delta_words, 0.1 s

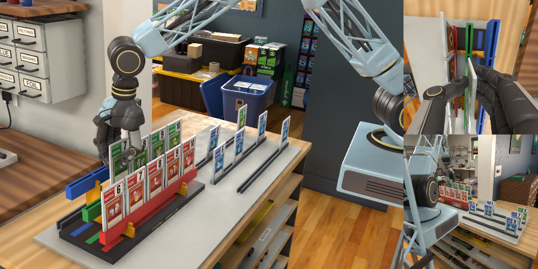R -189 516 1000, -8 100 5, -85 -10 52, 0, tips 0 -14 175, 30 9 178, 0 9 178, -30 9 178. Base. Camera 743, 2 40 92, 100 -5 0

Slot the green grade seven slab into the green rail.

R down 1 near 1t500528484i500485493m500485493r500484493 B500500500
